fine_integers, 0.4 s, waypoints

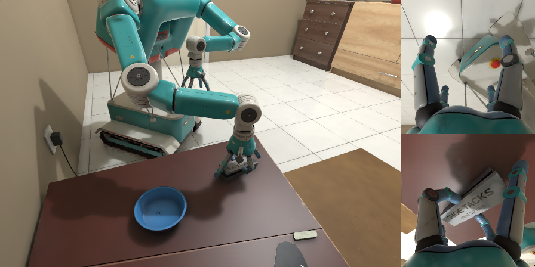R 606 -377 25, 2 2 -100, -80 60 0, 38, tips 0 -25 111, 89 0 115, 0 27 111, -87 0 116. L 289 -17 92, 0 0 -100, 0 -100 0, 126, tips 0 73 123, 73 0 123, 0 -73 123, -73 0 123. Camera 672 -888 496, -31 76 -57, 92 39 2
60624,-37697,2472,-13928,27843,183,3803,0,-2487,11112,8858,0,11500,0,2656,11108,-8742,0,11574,28910,-1744,9234,31404,7,2,12610,0,7273,12311,7281,0,12307,0,-7280,12308,-7280,0,12308

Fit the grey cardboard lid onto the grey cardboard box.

60582,-37782,1727,-13929,27845,185,2300,0,-2241,11006,8899,0,11491,0,2208,10940,-8723,0,11589,28907,-1745,9234,31404,7,2,12610,0,7274,12311,7281,0,12307,0,-7280,12308,-7280,0,12308
